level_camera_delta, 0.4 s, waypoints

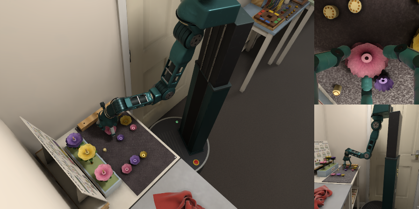R -204 1211 689, 0 100 0, 100 0 -8, 56, tips 0 -36 153, 32 18 152, -31 18 152. Base. Camera 1249, 4 81 58, 100 -5 0

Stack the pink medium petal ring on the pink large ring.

R515439436500495500485t500507498i491495497m509495497
